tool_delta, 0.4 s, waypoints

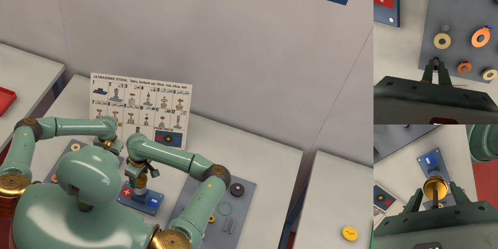R -73 1484 870, 0 100 0, -52 0 -85, 67. L -207 1605 1033, 0 100 0, -94 0 33, 14. Base. Camera 1641, 6 79 60, 100 -7 0

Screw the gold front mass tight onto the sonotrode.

R500501501500500400500 L500500500500500500496 B500500500
